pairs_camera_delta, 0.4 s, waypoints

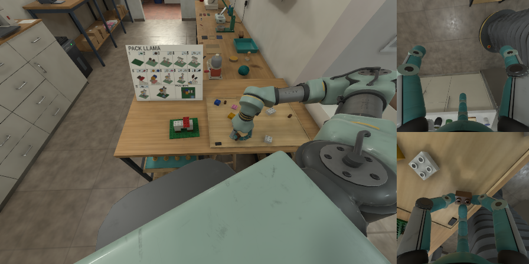R 191 19 655, 0 56 83, 11 83 -55, 21, tips 0 -23 146, 17 15 146, -8 4 141. L -521 179 205, 0 56 83, 89 -38 25, 142, tips 0 82 147, 71 -41 147, -71 -41 147. Base. Head -27 56. Camera 1437, 0 -56 -83

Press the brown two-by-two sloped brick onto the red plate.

R: position x=-38 y=-24 z=-13 rotation rx=+0.0 ry=-15.2 rz=-22.5 grip=-11 thumb thumb_x=+0 thumb_y=+10 thumb_z=-4 index index_x=-6 index_y=-15 index_z=-5 middle middle_x=-1 middle_y=+1 middle_z=+0 | L: position x=+0 y=+0 z=+0 | base forward=+0 left=+0 turn_left=+0.0
